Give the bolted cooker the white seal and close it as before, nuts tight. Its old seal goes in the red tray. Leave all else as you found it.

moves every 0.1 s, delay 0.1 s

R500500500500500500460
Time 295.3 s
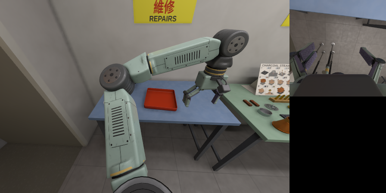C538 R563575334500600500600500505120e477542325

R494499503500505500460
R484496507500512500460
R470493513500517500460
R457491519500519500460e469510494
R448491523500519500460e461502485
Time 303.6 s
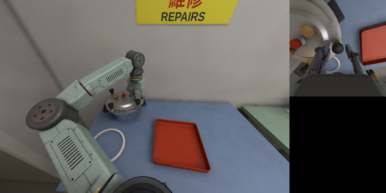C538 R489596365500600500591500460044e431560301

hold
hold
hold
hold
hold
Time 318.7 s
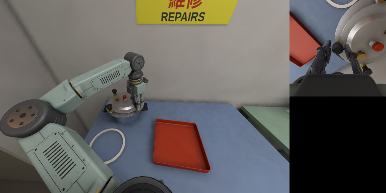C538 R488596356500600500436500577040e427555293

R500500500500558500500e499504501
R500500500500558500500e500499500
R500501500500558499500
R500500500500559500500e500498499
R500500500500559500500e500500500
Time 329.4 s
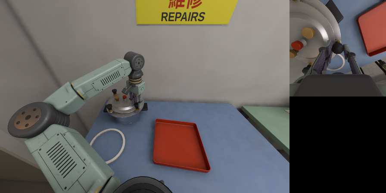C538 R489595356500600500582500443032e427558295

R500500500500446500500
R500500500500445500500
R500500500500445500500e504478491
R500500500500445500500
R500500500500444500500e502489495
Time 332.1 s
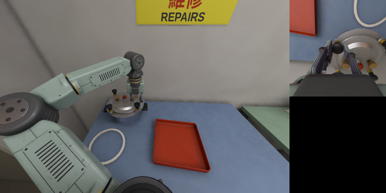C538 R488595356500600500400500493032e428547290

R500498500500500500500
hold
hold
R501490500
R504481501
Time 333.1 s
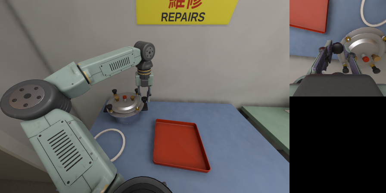C538 R503585358500600500400500494032e436542296

R566501511500502500500e542504541
R566500511501503500500e547497535
R565500510501503500500e549496530
R562501510501502499500
R557504510500502499500
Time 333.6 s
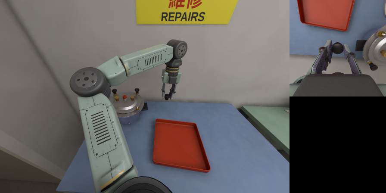C538 R536585364499600499400499498032e459542317

R547516508501503499500
R538530506
R527546505501502499500
R519558504500502499500
R511567502500503500500
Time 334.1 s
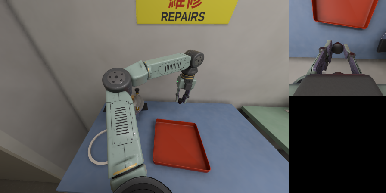C538 R557599367500600500400500502032e476546326

R504566501500503500500
R500558500
R499548500500501499500
R499533500
R499521500
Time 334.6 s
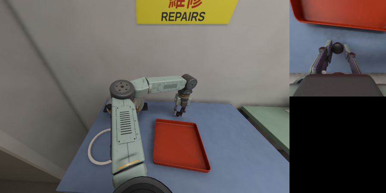C538 R559629368500600499400500505032e477560331

R500511500
R500507500
hold
R500503500
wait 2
R500503500500500500511
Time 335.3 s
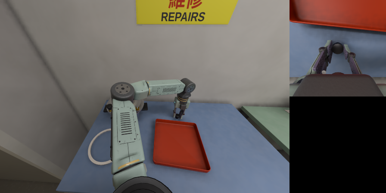C538 R559633368500600500400500505032e477563332

hold
hold
hold
hold
hold
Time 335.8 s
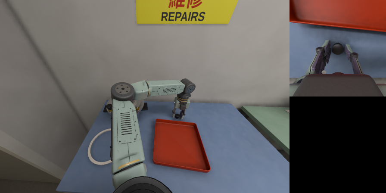C538 R559634368500600500400500505043e477564332

R500494500
R500485500
R500472500500506500489
R499460500500516500500
R499449500500524500500
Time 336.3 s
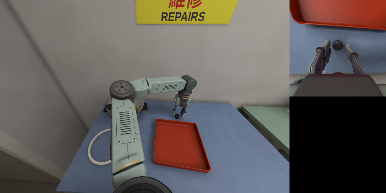C538 R559626368500600500401500512043e477561331

R497442500500530500500
R493439499500533500500
R487439498500534500500e496483493
R479449497500534501500
R471462496500534501500
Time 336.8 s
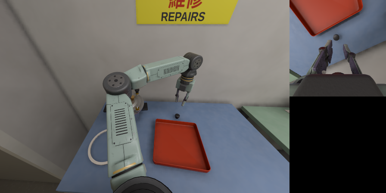C538 R555596367501600500422500562032e475551328

R463477494499533500500
R453489492499534500500
R446497491500534500500
R439500491500535501500e452508477
R438500490499534501500e453502471
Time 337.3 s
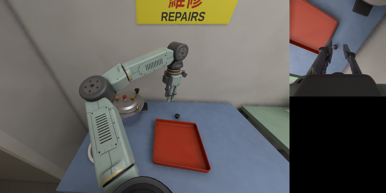C538 R533587363501600501471500596032e459551321

R436501490499534501500e454498465
R439501490499533500500e458499463
R437502490500534500500e461500461
R444503491500535500500e467501464
R454507492500535501500e475500469
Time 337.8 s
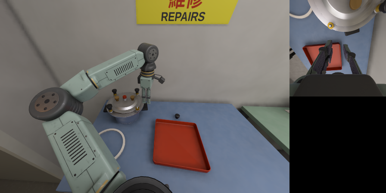C538 R503587359501600500524499597032e436552303

R469510495499530501500e484499478
R482511497499523501500e491502488
R493509499500514501500
R497508500
R500505500500501500500
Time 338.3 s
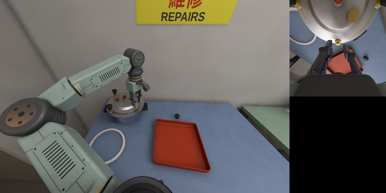C538 R489592356500600500566500575032e427553293

R500502500
hold
hold
R500509500
R500518500
R500520500
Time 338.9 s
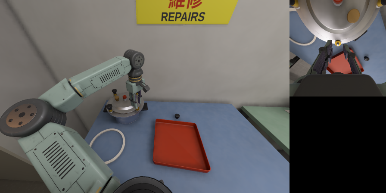C538 R488594356500600500566500575032e427554293

R501516500
R500511500
R500507500
hold
hold
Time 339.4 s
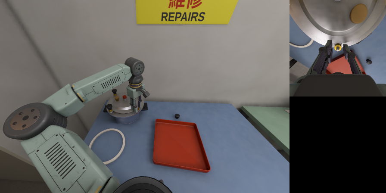C538 R488602356500600500566500575032e426558293

R500500500500500500482
hold
hold
hold
hold
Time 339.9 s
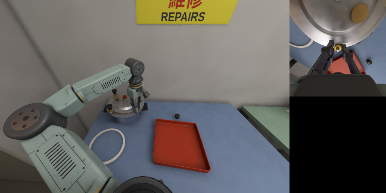C538 R488602356500600500566500575020e426558293

hold
R500500500500500500493
R500500500500500500504
hold
hold
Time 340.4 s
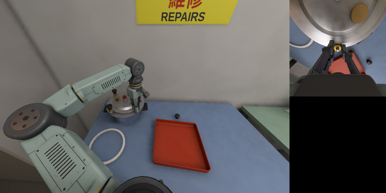C538 R488602356500600500566500575019e426558293

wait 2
R500493500
R500486500
R500478500
R501475500500501500500
R506476502500504500500
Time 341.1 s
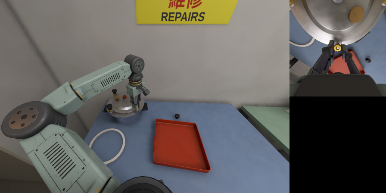C538 R488598356500600500566500575019e426556293

R514480504500507500500
R527486507500510500500
R540491510500512500500
R552496513500513500500
R559499515500512500500
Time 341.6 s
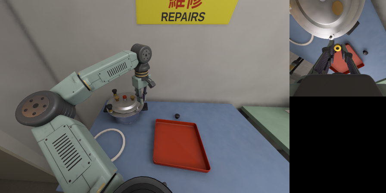C538 R499588359500600500576500565019e434551301

R559500515500511500500
R559500514500512500500
R553505513501512500500
R545511511501512499500
R535525509501512499500
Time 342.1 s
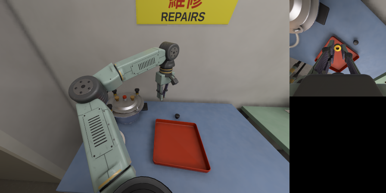C538 R528588366499600499588501547019e456549319

R529538508500512499500
R520551506500512500500
R513560504500512500500
R507563501501512499500
R503561500501512499500
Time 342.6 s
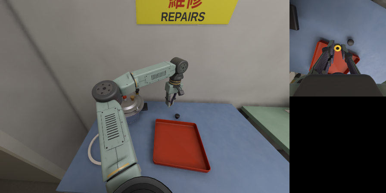C538 R542608370499600499596501528019e464560327

R500551500501509499500
R499541500500505500500
R500527500
R500518500
R500509500
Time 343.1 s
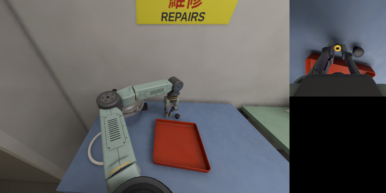C538 R543632370500600500599500515019e463573328

R499506500
hold
R500501500
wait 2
R500501500500500500510
hold
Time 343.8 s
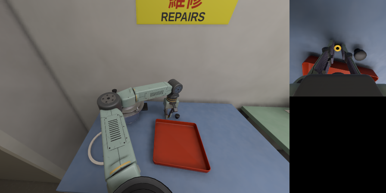C538 R543636370500600500599500515019e462574329

hold
hold
R500494500
R500484500
R500470500500500500516
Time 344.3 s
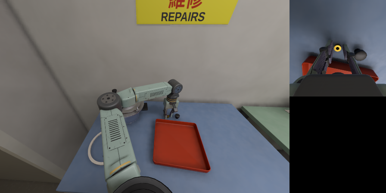C538 R543635370500600500599500515030e462574329

R500457500
R500445501
R499438500
R496435501
R491434502
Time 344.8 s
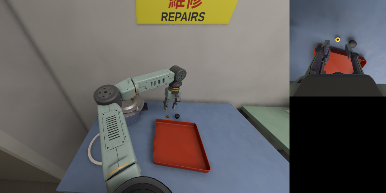C538 R542612370500600500599500515045e464562327

R483442504
R475453507
R466468509
R457483511
R448494513
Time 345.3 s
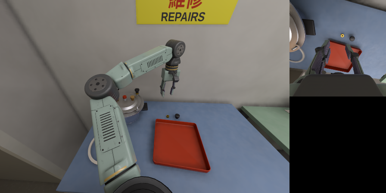C538 R532585372500600500599500515046e462550322

R439499515
R438500516
R436500517
R435501516500501500500e477500483
R435501516e481492481
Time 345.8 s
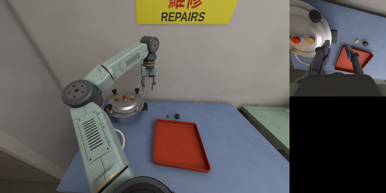C538 R502583380500600500599500515046e448552315

R434500517e485492483
R435500516
R436500516
R437500516
R441503515
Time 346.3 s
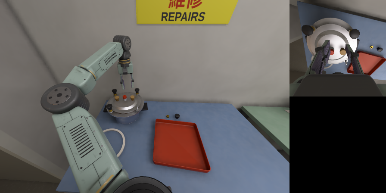C538 R469583388501600500599499514046e440551307

R451507513
R466510509
R480511506
R491511503
R497508501
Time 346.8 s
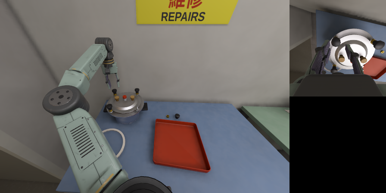C538 R446587393501600500599499514046e440553308

R500505500
hold
hold
hold
R501507501500505500500
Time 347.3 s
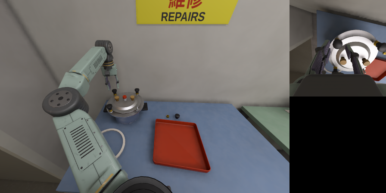C538 R445589394500600500599500514046e439554308

R501514501500509500500
R500516500500508500500
R500512499500504500500
R500508500
R500506500
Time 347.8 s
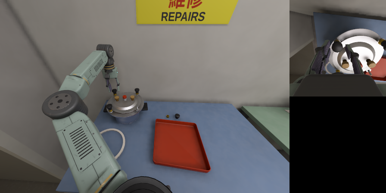C538 R446594394500600500600500504046e437557307

hold
hold
hold
R500500500500500500477
hold
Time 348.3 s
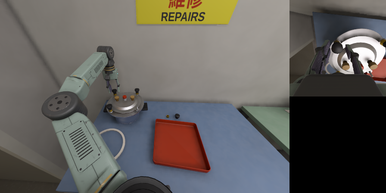C538 R446596394500600500600500504046e437558307

hold
hold
hold
hold
hold
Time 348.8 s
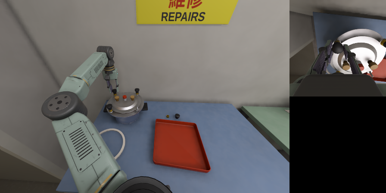C538 R446596394500600500600500504033e437558307

hold
hold
hold
R501500500500477500500
R501500500500454500500
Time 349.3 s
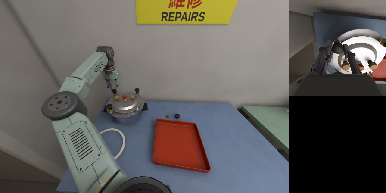C538 R446596394500600500600500507032e437558307

R500500500500443500500
R500500500500441500500
R501500500500440500500
R501500500500441500500
R501500500500441500500
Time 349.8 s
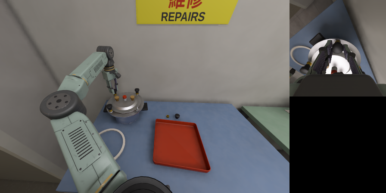C538 R446596394500600500547500588032e437556306

R501500500500441500500
R501500500500442500500
R501500500500441500500
R501500500500442500500
R501500500500441500500
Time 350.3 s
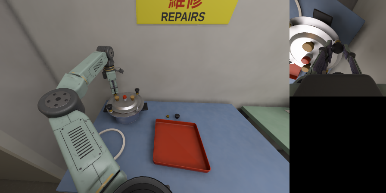C538 R445596394500600500447500585032e437554306

R501500500500441500500
R501500500500442500500
R501500500500441500500
R501500500500441500500
R501500501500442500500
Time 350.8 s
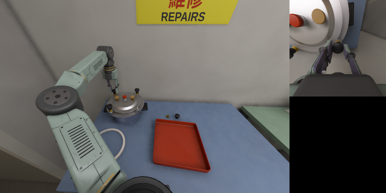C538 R445596394500600500400500497032e438551305

R501500501500442500500
R501500501500441500500
R501500501500441500500
R501500501500442500500
R501500501500443500500
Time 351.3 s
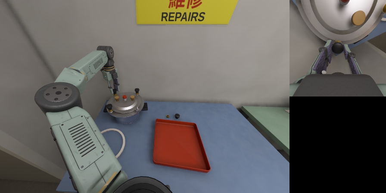C538 R445596394500600500444500417032e439548305

R501500501500441500500
R501500501500441500500
R501500501500440500500e502496500
R501500501500442500500e500500500
R501500501500441500500
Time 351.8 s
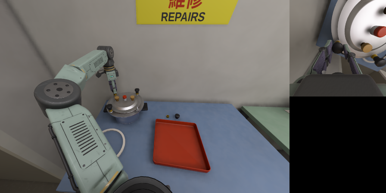C538 R446596394500600500552500415032e440545304

R501500501500446500500
R500500500500464500500
R500500500500486500500
hold
hold
